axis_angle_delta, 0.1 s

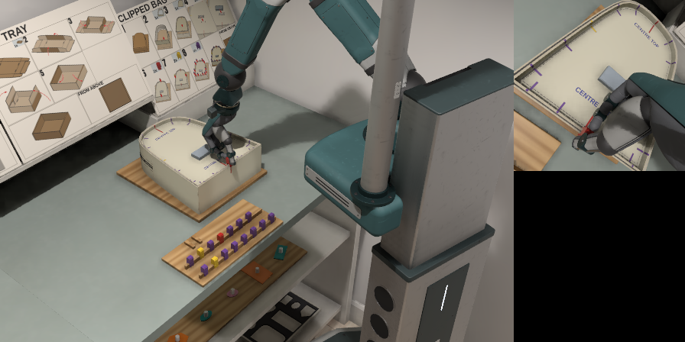R 418 217 904, -48 -8 -87, 85 21 -49, 8, tips 22 15 126, 20 36 109, 5 40 64. Base. Camera -830 993 1979, 65 -46 -60, -57 -82 1

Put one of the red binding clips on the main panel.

position: 0.0 0.0 0.0; rotation: -0.90 -0.42 -0.08 0.2; gripper: 1.8; thumb: 0.3 -1.0 -0.1; index: 0.0 0.2 0.2
